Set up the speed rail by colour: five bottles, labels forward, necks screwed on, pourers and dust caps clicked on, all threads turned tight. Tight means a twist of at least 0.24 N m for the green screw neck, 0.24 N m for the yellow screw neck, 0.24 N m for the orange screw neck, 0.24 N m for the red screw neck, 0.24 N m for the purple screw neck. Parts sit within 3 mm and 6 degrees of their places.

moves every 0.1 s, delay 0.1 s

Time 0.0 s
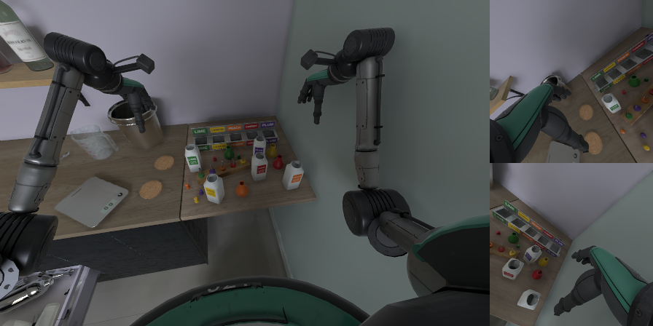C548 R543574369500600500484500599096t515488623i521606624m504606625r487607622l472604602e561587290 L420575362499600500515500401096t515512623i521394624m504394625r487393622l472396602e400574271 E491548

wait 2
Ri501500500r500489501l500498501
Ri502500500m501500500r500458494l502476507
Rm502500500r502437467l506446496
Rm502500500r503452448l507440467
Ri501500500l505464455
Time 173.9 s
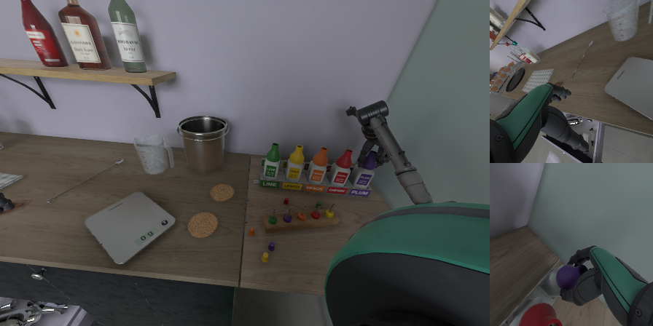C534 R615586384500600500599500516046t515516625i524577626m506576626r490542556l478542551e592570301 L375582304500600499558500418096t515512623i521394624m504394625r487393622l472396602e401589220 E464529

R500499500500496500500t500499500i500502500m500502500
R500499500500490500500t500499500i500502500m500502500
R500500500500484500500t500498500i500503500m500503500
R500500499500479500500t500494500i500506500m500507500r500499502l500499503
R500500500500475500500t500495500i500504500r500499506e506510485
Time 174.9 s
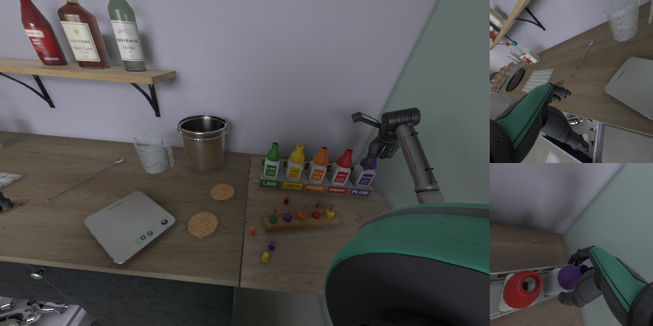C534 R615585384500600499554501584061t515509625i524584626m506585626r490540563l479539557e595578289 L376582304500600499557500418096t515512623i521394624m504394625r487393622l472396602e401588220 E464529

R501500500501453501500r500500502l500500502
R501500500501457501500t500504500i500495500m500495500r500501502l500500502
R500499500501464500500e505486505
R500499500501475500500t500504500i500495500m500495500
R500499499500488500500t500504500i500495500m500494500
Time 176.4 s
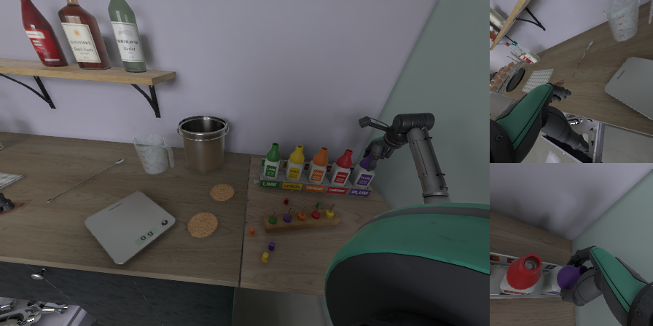C534 R615586384500600500562500579045t514516624i524576625m506576625r490540561l479539555e594577291 L375582304500600499558500418096t515512623i521394624m504394625r487393622l472396602e401589220 E464529

R500499501500548499500e498480522
R500499501500540499500t503521496r500501498l500501498
R500499500500528500500t502511499i499494500m500494499r500500499l500500499
R500498499500514501500t500501500i500501500m500501500r500500501l500500501
R500498499499502500500t500499500
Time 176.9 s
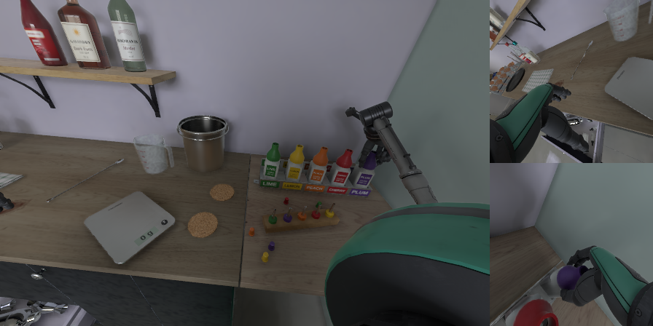C534 R615586384500600500598500521046t514515624i524576626m506576626r491540558l479540552e593569299 L375582304500600499558500418096t515512623i521394624m504394625r487393622l472396602e401589220 E464529

R500498499499496500500t500499500i500501500m500501500
R500499500500490500500t500498500i500502500m500502500
R500500500500484500500t500498500i500503500m500503500
R500500500500478500500t501495500i500506500m500506500r500500502l500500502
R500501499500475500500t501496500i499505500r500499503l501499503
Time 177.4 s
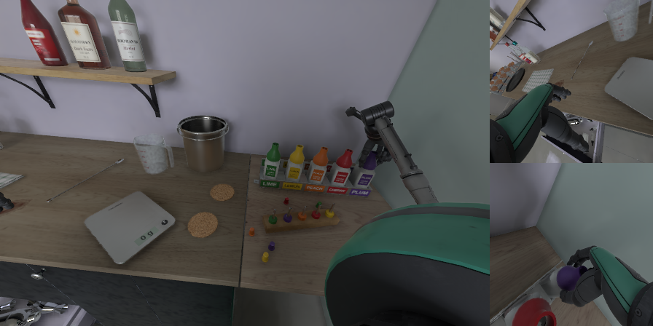C534 R615585384500600500593500537053t514512624i525580625m506580626r491540559l479540554e594572296 L375582304500600499558500418096t515512623i521394624m504394625r487393622l472396602e401589220 E464529

R500501499500469501500
R500501499500462501500r500500502l500499502e504512482
R501500499501457500500r500500502l500500502
R501500499501455500500
R501499500500454500500r499500502
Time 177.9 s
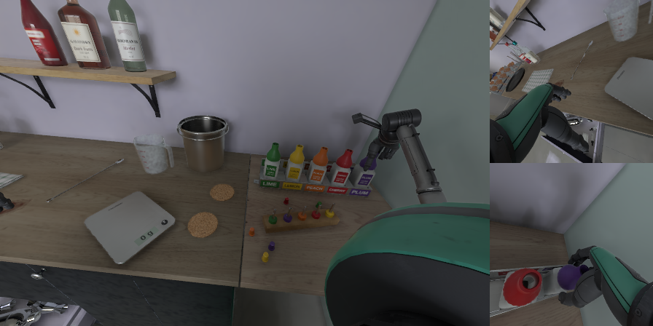C534 R615586384500600500552500585060t515509624i524584626m506584626r491540564l479538558e595578288 L375582304500600499557500418096t515512623i521394624m504394625r487393622l472396602e401589220 E464529

R501500500500454500500l500500501
R500500500501458500500t500505500i500495500m500495500r500501502l500500502
R500499500501465500500
R500499500500476500500t500505500i500495500m500495500
R501499499500489500500t500504500i500495500m500494500
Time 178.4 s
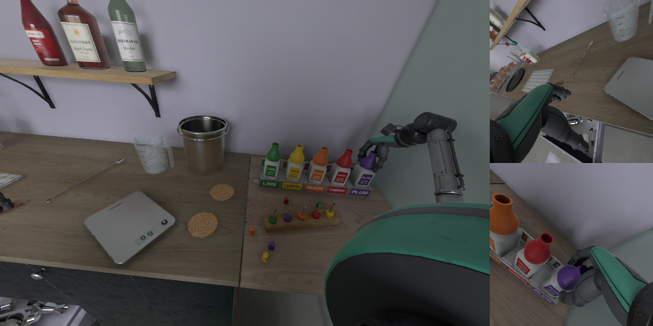C534 R615586384500600500483500599052t515513624i524580626m506580626r490540566l479539560e597573291 L375582304500600499557500418096t515512623i521394624m504394625r487393622l472396602e401589220 E464529

R500500499t500504500i500495500m500494500
Rt500500499i500499500m500499500
R500500500500507500500t501509499i500497499m500497498r500500499l500501499
R500500500500519500500t501517498i499494499m500494498r500500497l501500497
R499500500500533500500t501522496i499491498m500490497l501500497e500510490
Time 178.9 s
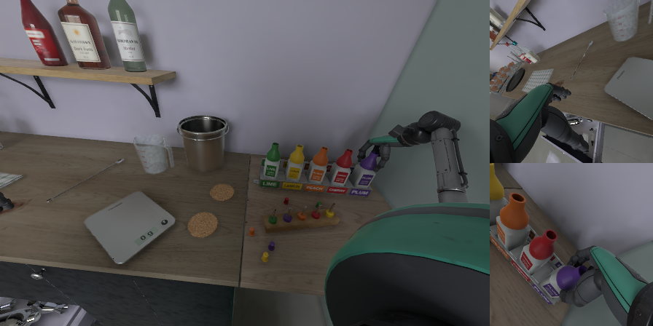C534 R615586384500600500485500599047t515515624i524577625m506576625r491540566l479539559e596575290 L375582304500600499558500418096t515512623i521394624m504394625r487393622l472396602e401589220 E464529

R499500500500544500500t501520497i499490499r500500497l501500497
R499500499500550500500t502521496i499488498m500488497r499500497l500500497
R499500500499552500500
R499500501499553500500r500500497l500500498
R499500501500553499500
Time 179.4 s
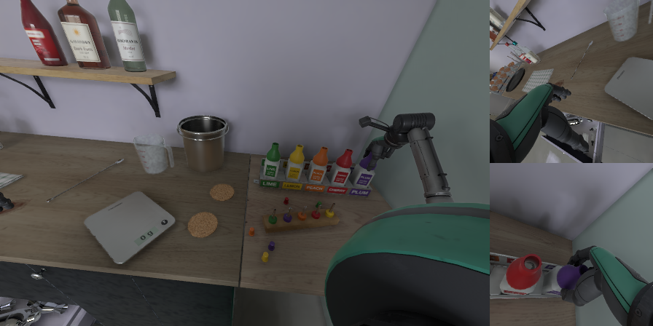C534 R615586384499600500561501579045t514516624i524577625m507576625r490540561l479539555e595576290 L375582304499600499558500418096t515512623i521394624m504394625r487393622l472396602e401589220 E464529

R499499500500549499500t503521496r500501497l500501498
R499499500500541500500
R500499500499528500500t502510499i499494500m500494499r500500499e498482516
R500498500499513500500t500499500i500499500m500499500r500499501l500499501
R500498500499502500500i500501500m500501500
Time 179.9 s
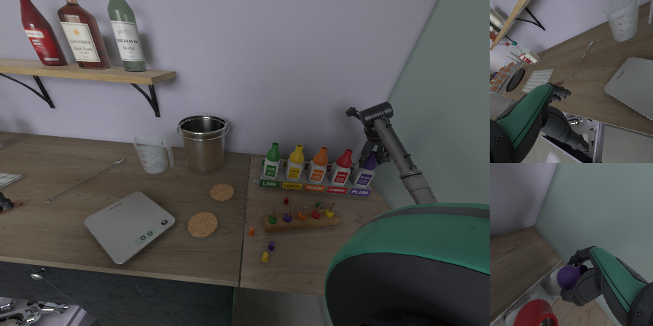C534 R615586384500600500598500521046t514516624i524577626m507577626r490541558l479540553e594569299 L376582304499600499558500418096t515512623i521394624m504394625r487393622l472396602e401589220 E464529

R500499500500496500500t500499500i500502500m500501500r500500501
R500499500500490500500t500499500i500502500m500502500
R500499500500484500500t500498500i500503500m500503500
R500499499500478500500t501495500i500505500m500506500r500500502l501500502
R500501499500475500500
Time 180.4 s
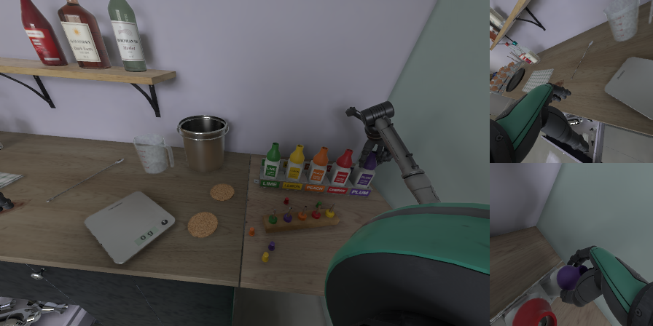C534 R615585384500600500593500537053t513513624i524580626m507581626r490540559l478539554e595572295 L376582304500600499558500418096t515512623i521394624m504394625r487393622l472396602e401589220 E464529

R500501499500469500500r500500502
R500501500500462501500r500500502l500500502
R500500499500457501500r500500502e504509483
R501500499500455500500r500500502l500500502
R501500499501454500500r500500502l500500502
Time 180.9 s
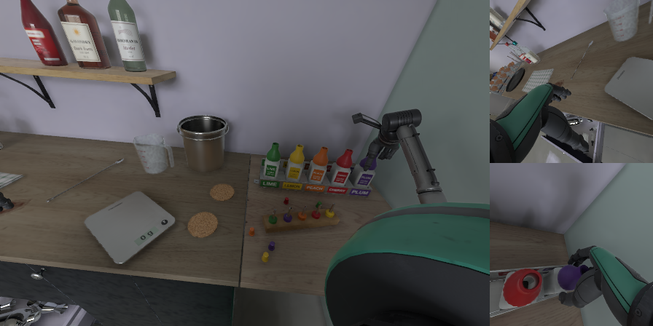C534 R615586384500600499552501585060t514509624i524584626m507585626r490540563l479539557e596577288 L375582304500600499557500418096t515512623i521394624m504394625r487393622l472396602e401589220 E464529

R501500500501454500500r500500502
R501500500501458500500t501505500i500495500m500494500r500500502l500500502
R501499500500465500500
R500499499500477500500t500505500i500495500m500494500
R500499500500489500500t500504500i500495500m500494499
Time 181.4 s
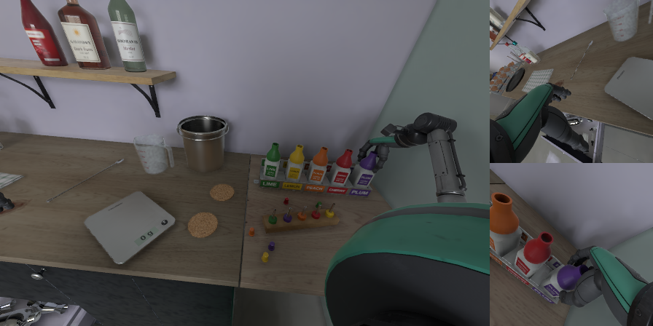C534 R615586384500600500483500599051t515513624i524579626m507579626r490540566l478539560e597573290 L375582304500600499557500418096t515512623i521394624m504394625r487393622l472396602e401589220 E464529

Rt500504500i500495500m500494499
Rt500499500i499499500m500499500
Rt500508499i499497499m500497499r500500499l501500499
Rt501517498i499494499m500493498r500500497l501500497
R500500499t501523496i499490498m499490497
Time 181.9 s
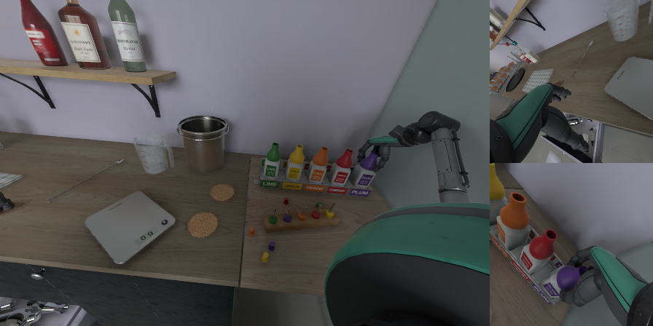C534 R615586384500600500478500598046t515515624i524576625m507576625r491540565l479539559e597573291 L375582304500600499558500418096t515512623i521394624m504394625r487393622l472396602e401589220 E464529

Rt501521496r500500497l501500497
R500500499t501521496i499489498m500488497r500500497l501500497
hold
Rr499500497l500500498
hold
R500500500500502500500r500501497l500501498
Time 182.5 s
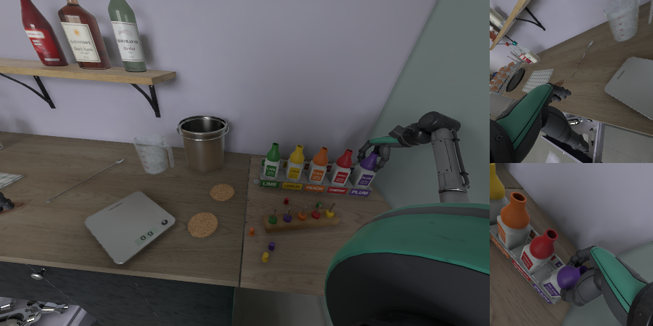C534 R615586384500600500478500598045t515516624i524576625m507576625r490540560l479539554e597573290 L375582304500600499558500418096t515512623i521394624m504394625r487393622l472396602e401589220 E464529

R500500500500512500500
R499500500500524500500
R499501499500537500500m499489497r499501499l500501499
R500501499500545500500
R500501499500549500500
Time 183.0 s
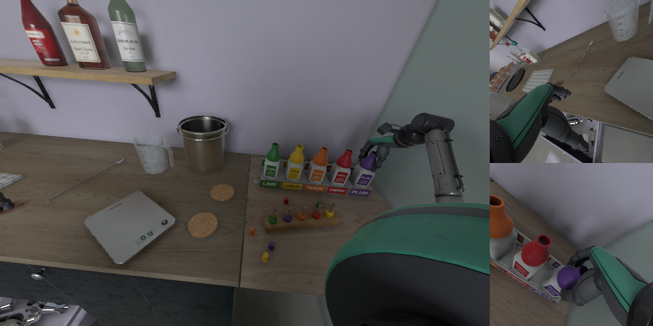C534 R615586384500600500518500598045t514516624i524576625m506576625r490541557l479540552e596578287 L375582304500600499558500418096t515512623i521394624m504394625r487393622l472396602e401589220 E464529

R500501500499550500500t502521496r500501499l500501499e500495506
R499501500499551500500
R499501500500550499500
R500501500500543499500
R500500500500533500500t502516498i499492499m500491498r500501500
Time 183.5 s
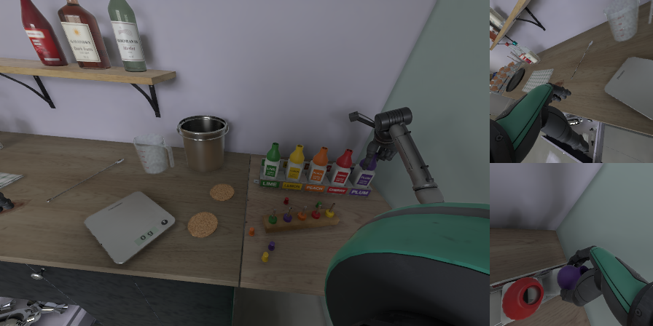C534 R615586384500600501587499549045t514516624i524576625m506576625r490542556l478542551e595573294 L376582304500600499558500418096t515512623i521394624m504394625r487393622l472396602e401589220 E464529

R500500500500519501500t501505500i500497500m500497500
Rt500499500i500501500m500501500r500499500
R500500499499498500500t500499500i500501500m500501500r500499500
R500500499499493500500t500499500i500502500m500502500
R500500500500487500500t500498500i500502500m500502500
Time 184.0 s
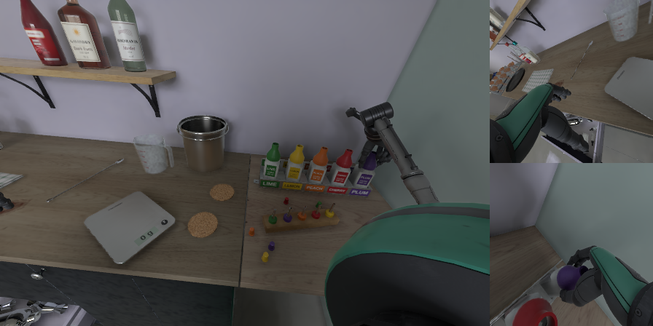C534 R615586384500600500595500530049t515514624i524578625m506578626r490542556l478542551e594571297 L375582304500600499558500418096t515512623i521394624m504394625r487393622l472396602e401589220 E464529

R500499500500480500500t500495500i500506500m500506500r500500501l500499501
R500499499500473500500r500498503e505510484
R500500499500467500500r500499506l501498505
R500500499500458501500t500499500r500499504l501499504
R501499500501449501500r500500503
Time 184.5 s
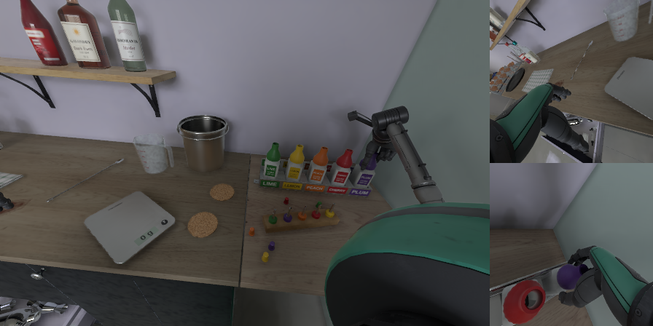C534 R615586384500600499573501569060t515509624i524584625m506584626r490540561l479540554e596576290 L376582304500600499558500418096t515512623i521394624m504394625r487393622l472396602e401589220 E464529

R501499500501444500500r500500502l500500502
R501500500501445500500t500503500i499497500m500497500r500500504l500499504
R501500500501452500500t500505500i499495500m500495500
R501499500501463500500t500505500i500495500m500495500
R500499500500479500500t500504500i500495500m500495500
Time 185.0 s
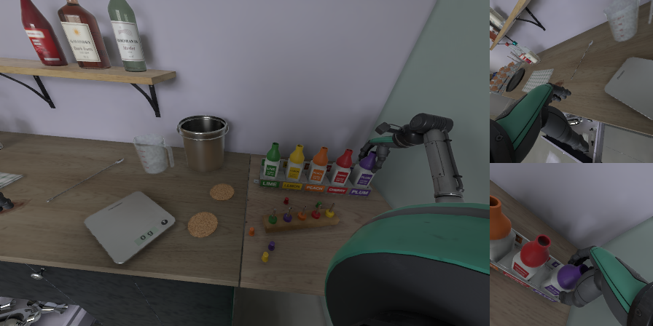C534 R615586384500600500490500600053t515512624i523580625m506580626r490540566l478539559e597574289 L375582304500600499557500418096t515512623i521394624m504394625r487393622l472396602e401589220 E464529

R500499500500492500500t500504500i500495500m500495500
Rt500499500i500499500m500495500
R500499499500502500500i500501500m500494500
R500500499500511500500t501508499i500496499m500497499
R500501500500521500500t501518498i499492499m500495498r500500497l501501498e500507491
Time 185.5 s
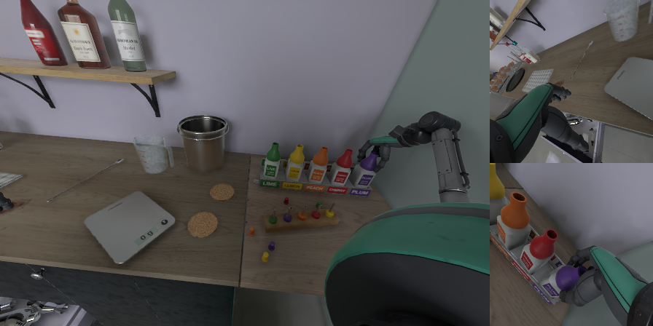C534 R615586384500600500480500598049t515512625i524578625m506574626r490540566l478539559e597574290 L376582304500600499557500418096t515512623i521394624m504394625r487393622l472396602e401589220 E464529

R499501500500532500500t502524496i499490499m500492497
R499500499499540500500t502521496m500491497r500500497l501501497
R499500499500544500500t503521496i499488498m500488497r500500497
R499500500500544500500i499487498r500500497l500500498
R499500500500544500500r500500497l500500498
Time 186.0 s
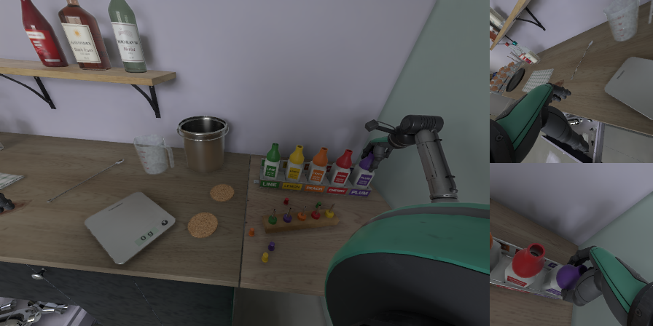C534 R615586384500600500543500590045t512517624i524577625m507576625r490540561l479540556e596578287 L375583304500600499558500418096t515512623i521394624m504394625r487393622l472396602e401589220 E464529

R499500500499543500500
R500500500499538500500t509520497r500501497l500501498e500486515
R500500499499530500500t513520497m498486496l500501498
R500500498499518500500t517519497l500501498
Rt520519497i496489498r499501499l500501498
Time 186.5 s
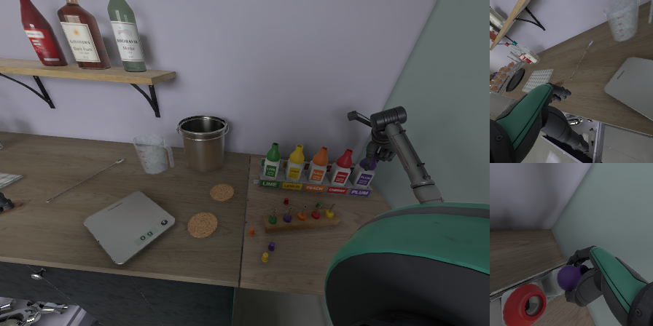C534 R615586384500600500587500549042t504519623i526575625m507577626r490541558l479541553e595573293 L375582304499600499558500418096t515512623i521394624m504394625r487393622l472396602e401589220 E464529

Rt522519497m498485496r499501499
hold
Rt514515498i497491498m500490497r500501499
R498499499500500500500t505505500i499497499m500497499r501500500
R498498500500496500500t499500500i500501500m500501500r500500501
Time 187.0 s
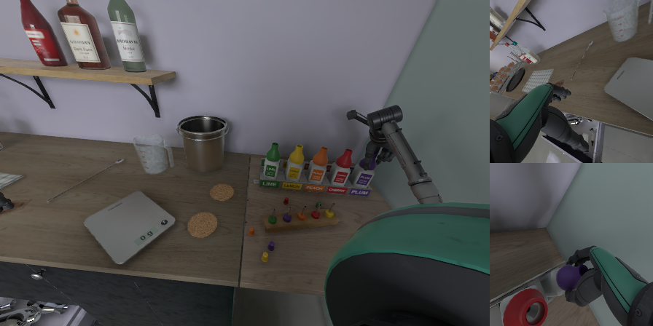C534 R615586384500600500588500547043t504519623i527576625m506576626r490542556l478542551e595573293 L375582304499600499558500418096t515512623i521394624m504394625r487393622l472396602e401589220 E464529

R498498500499493500500t500498500m500501500
R499499500499490500500t500498500i500501500m500502500
R499499500500491500500t501497500i500501500m501502500
R500498499500494501500t502494501i499505500m501505500r500499501l500499501
R500492499t506493501i498507500m501506500r500500503l500499503
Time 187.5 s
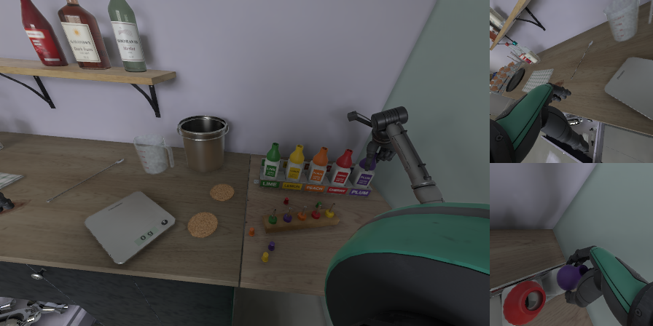C534 R615586384500600500581500559051t504514623i527580626m506581626r490541557l478541551e596574292 L375582304500600499558500418096t515512623i521394624m504394625r487393622l472396602e401589220 E464529

R500486500500499500500t508495501m500504499r500499504l500499503
R500482500t507497501i498502500l501499506
R500483500t505499500r500500502l501499504
R500489500r500500502l500500503
Rr500500502l500500502
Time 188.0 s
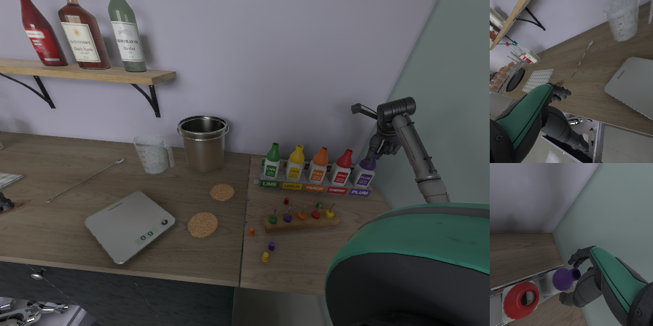C534 R615579384500600500580500560060t514509624i524584626m506585625r490541562l479540558e596571294 L375582304500600499558500418096t515512623i521394624m504394625r487393622l472396602e401589220 E464529

Rt501500500r500500502
Rr500500502
Rr500500502
Rt500498501i499503501m500495499
Rt500491501i496510501m499479490
Rt500484500i494516499m499466472
Rt501483498i494516497m500468458
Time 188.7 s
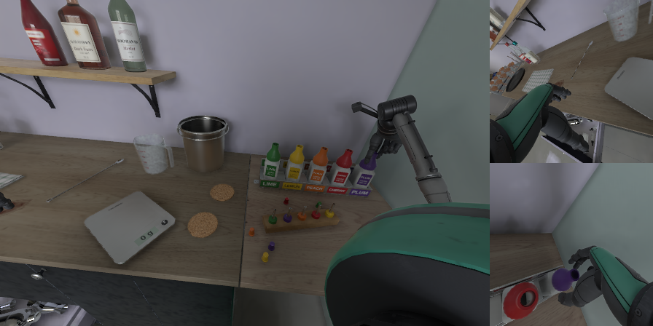C534 R615579384500600500580500560063t515503625i521592627m505569618r490541565l478540559e596571294 L375582304500600499558500418096t515512623i521394624m504394625r487393622l472396602e401589220 E464529

Rt500488498i495510498m501482467
hold
Rm501498493
Rm500499494
hold
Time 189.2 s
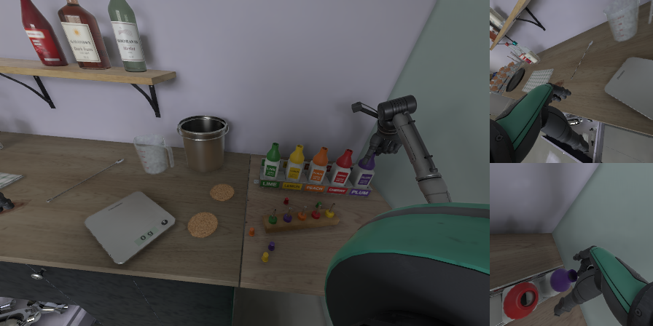C534 R615579384500600500580500560071t515487623i515604624m506543578r490541565l478540559e596571294 L375582304500600499558500418096t515512623i521394624m504394625r487393622l472396602e401589220 E464529

R500498500t500507502i500497501
R500491499500498500500t501512502i500491501
R498482498501495501500t501514501i500488501
R494471494502492502500t500510500i500489500
R488466489502489502500i500490499
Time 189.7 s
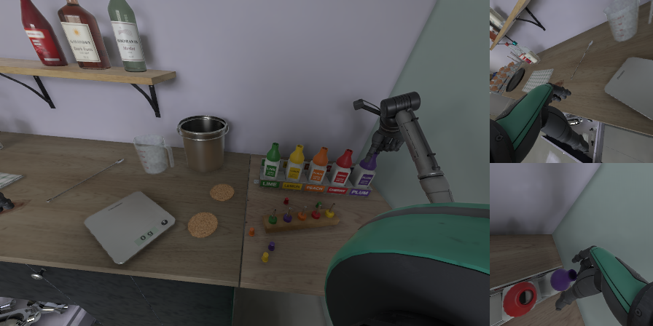C534 R614574383499600501577500563053t515500625i515592626m506543574r490541565l478540559e596570294 L375582304500600499558500418096t515512623i521394624m504394625r487393622l472396602e401589220 E464529

R478475480502488502500i500490499e501506494
R469492473502487502500t500502498i500489500e498519486
R464511468502486503500t500508499i500487500e494532478
R463522467502485504500t500511500i500488500
R463529466501485504500t500512500i500490500
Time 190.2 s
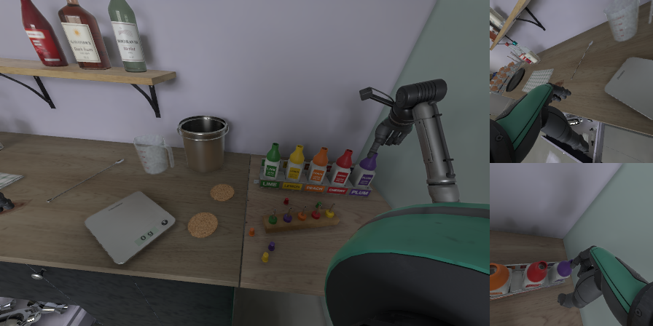C534 R600569371495600505561499579034t515509624i515574625m506543574r490541565l478540559e594581286 L375582304500600499558500418096t515512623i521394624m504394625r487393622l472396602e401589220 E464529

R463529467501485504500t500511500i500496500
R462530467501485504500t500510500i500496500
R462530467501484504500i500499500
R463530467501484504500t500503499i500493498m500501499e482526460
R466531469501485504500t500501500i500499500m500501500
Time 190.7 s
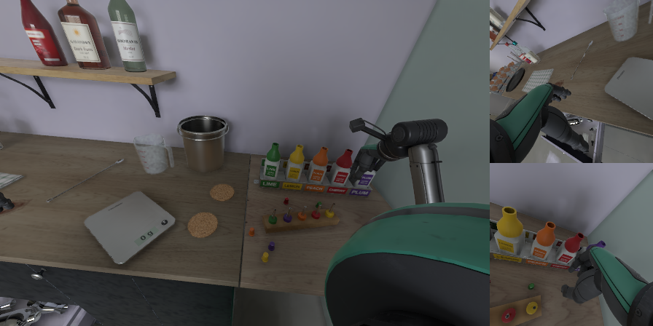C534 R581583354488599506537499593016t515524624i516567625m506543574r490541565l478540559e585598268 L375582304500600499558500418096t515512623i521394624m504394625r487393622l472396602e401589220 E464529

R475535477500487504500t500501500i500499500
R484537486500488504500t501508499i501494499m500500499r500500499l501500499
R493531494500491503500t500502500i499501500m500500501r500500501l500499500
R498522499500494502500t500503500i500498500m500500501
R500511500t499499501i499504501
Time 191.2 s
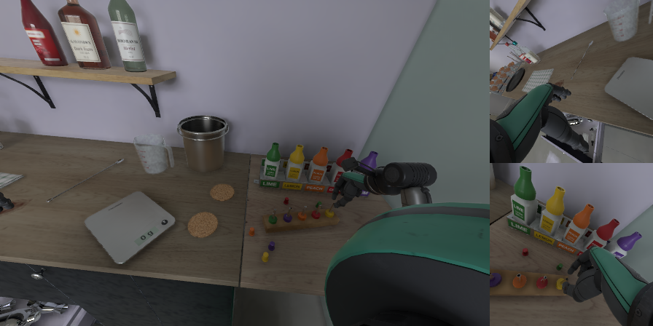C534 R571600346482598504518500598010t516529624i516563625m506544574r490540566l479539559e577604253 L375582304500600499558500418096t515512623i521394624m504394625r487393622l472396602e401589220 E464529

hold
hold
hold
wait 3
R500505500
R500511500t500504500i500497500
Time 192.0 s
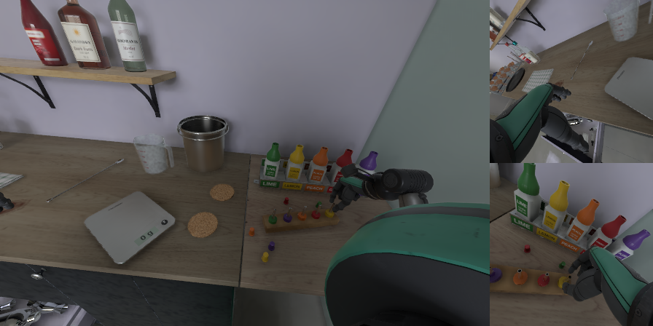C534 R571602346481598503516500599012t515528625i515565625m506544574r490541566l478539559e576604252 L375582304500600499558500418096t515512623i521394624m504394625r487393622l472396602e401589220 E464529

R501514500t500506500i500495500
R500513500t500506500i500495500
R500508500t500505500i500495500
Rt500505500i501495500
Rt500505500i501495500
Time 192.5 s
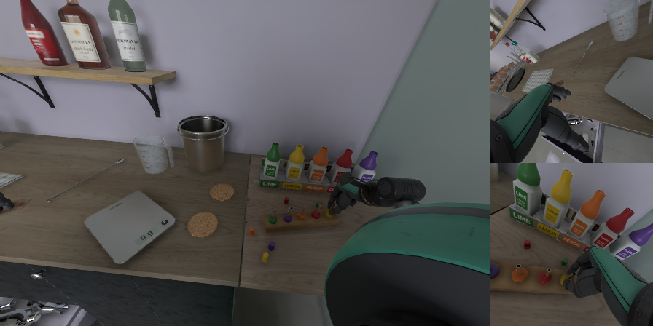C534 R571607346481598503516500599000t515536625i516558626m506544574r490541566l478539559e575605249 L375582304500600499558500418096t515512623i521394624m504394625r487393622l472396602e401589220 E464529

Ri501494500
Rt500504498i500496498r500500499
Rt501508496i501492496m500500497r500500497l501501498
Rt501513495i502489495
R500499500t501512496m500500497r500500497l501501497
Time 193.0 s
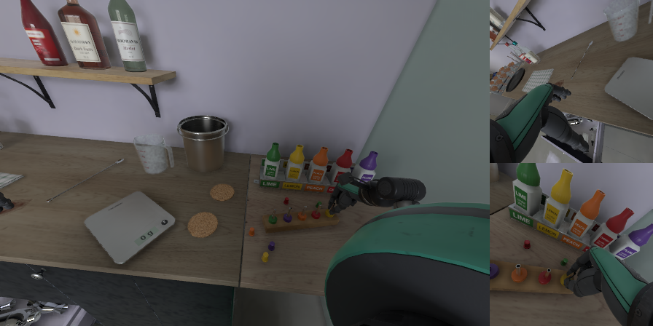C534 R571607346481598503516500599000t515537624i516556625m506544572r490541564l479540558e575605249 L375582304500600499558500418096t515512623i521394624m504394625r487393622l472396602e401589220 E464529

R500493500m500500497r500500497
R500485500m500500497r500500497l500500498
R499475501m500500497r500500497l500500498
R498468504
R493464514m500500497r500501497l500501498
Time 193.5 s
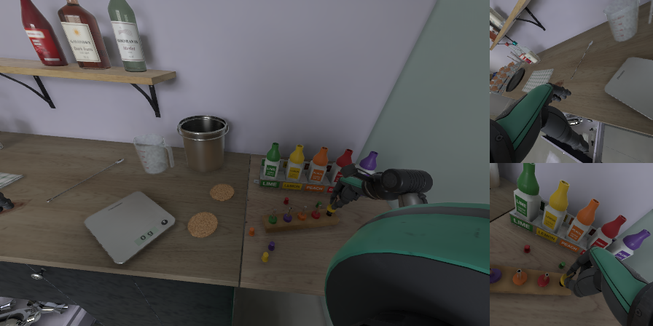C534 R571598347481598503516500599000t515538624i516556625m506544568r490540560l479540554e578604255 L375582304500600499558500418096t515512623i521394624m504394625r487393622l472396602e401589220 E464529

R487464525
R483464533m500500497r500501498l500501498
R481464537
R480463537t502511496m500500497r500501498l500501498
R481463537
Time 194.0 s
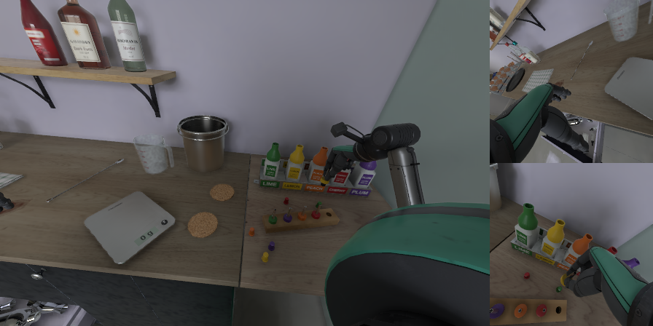C534 R563579363481598503516501599000t515538624i516556625m506544564r490542557l478541551e586593281 L375582304500600499558500418096t515512623i521394624m504394625r487393622l472396602e401589220 E464529

R481462537
R481462537
R480463537
R481465536e507452530
R484470530e507454522
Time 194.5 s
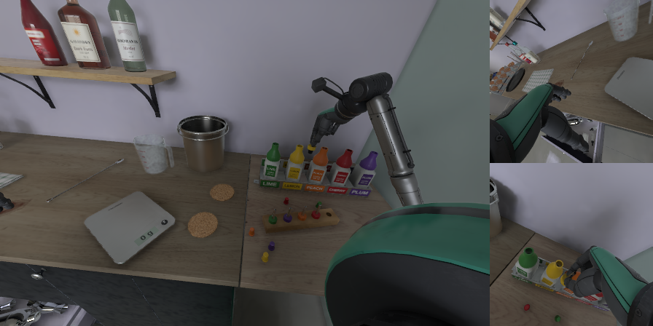C534 R553560382482598502516501599000t515538624i516556625m506544563r490542556l478542551e590570302 L375582304499600499558500418096t515512623i521394624m504394625r487393622l472396602e401589220 E464529

R487478524
R492495515
R496510508
R498516503
R499512501
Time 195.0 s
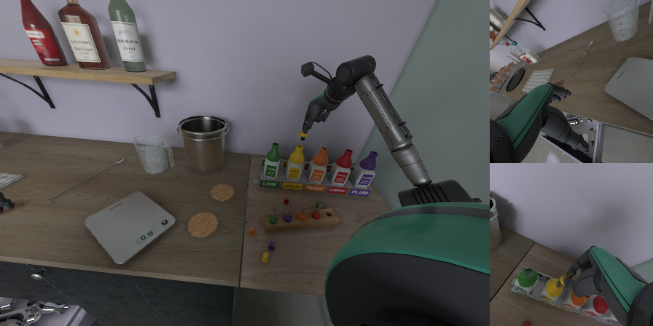C534 R549559389481598503516501599000t515538624i516556625m506544563r490542556l478542551e590563306 L375582304500600499558500418096t515512623i521394624m504394625r487393622l472396602e401589220 E464529

R499506500
R499502499
hold
hold
R500503500501500499500
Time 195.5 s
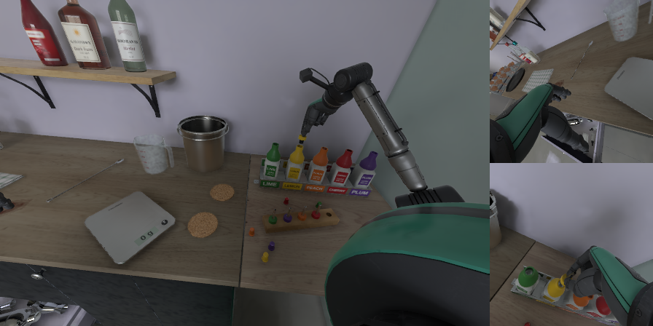C534 R549560389481598503516500599000t515538624i516556625m506544563r490542556l478542551e590564305 L375582304500600499558500418096t515512623i521394624m504394625r487393622l472396602e401589220 E464529

R499506499503500499500
R499508498503500499500t502510497m500501500r499501500
R499509498502500499500
R500511499
R500514500
